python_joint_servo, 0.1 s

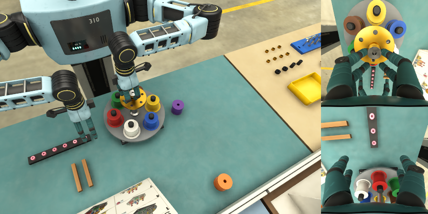R joints 93 45 -94 128 -89 87 86, 353 -114 131, 0 0 -100, -100 7 0, 112, tips 19 -64 131, 19 64 131, -19 64 131, -19 -63 132. L joints 102 34 -89 123 -78 91 93, 342 63 198, 0 0 -100, 100 7 0, 25, tips 18 20 132, 19 -21 132, -19 -19 131, -19 19 131. Torso joints 729. Base. Camera 751 -51 783, -45 29 -84, 44 89 7
right.servo_j([1.629, 0.792, -1.645, 2.236, -1.560, 1.519, 1.507])
right.gripper.move(0.112)
right.move_thumb(0.019, -0.064, 0.131)
right.move_index(0.019, 0.064, 0.131)
right.move_middle(-0.019, 0.064, 0.131)
right.move_ring(-0.019, -0.063, 0.132)
left.servo_j([1.779, 0.597, -1.553, 2.155, -1.360, 1.589, 1.632])
left.gripper.move(0.025)
left.move_thumb(0.018, 0.020, 0.132)
left.move_index(0.019, -0.021, 0.132)
left.move_middle(-0.019, -0.019, 0.131)
left.move_ring(-0.019, 0.019, 0.131)
torso.move(0.729)
base.move(0.000, 0.000, 0.000)

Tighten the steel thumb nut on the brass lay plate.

right.move_thumb(0.019, -0.065, 0.131)
right.move_ring(-0.019, -0.064, 0.131)
left.servo_j([1.755, 0.605, -1.527, 2.181, -1.368, 1.604, 1.287])
left.gripper.move(0.009)
left.move_thumb(0.018, 0.010, 0.127)
left.move_index(0.019, -0.005, 0.125)
left.move_middle(-0.019, -0.005, 0.125)
left.move_ring(-0.019, 0.005, 0.125)
